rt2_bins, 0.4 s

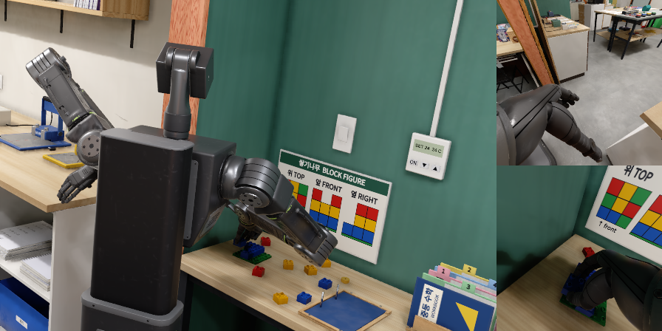R 546 -60 57, 12 35 -93, 95 -33 0, 26, tips 13 20 104, 20 58 105, 5 58 105, -9 36 47, -18 35 42. L 289 415 196, 42 40 -82, 85 -48 21, 81, tips 13 10 103, 18 -89 104, 3 -89 105, -11 -90 102, -24 -88 86. Base. Camera -1241 -542 790, 93 26 -25, 29 -95 12

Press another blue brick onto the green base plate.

0 127 127 123 127 127 126 219 128 128 128 128 128 128 128 128 128 128 128 128 128 128 128 128 128 128 128 128 128 0 128 128 128 128 128 128 128 128 128 128 128 128 128 128 128 128 128 128
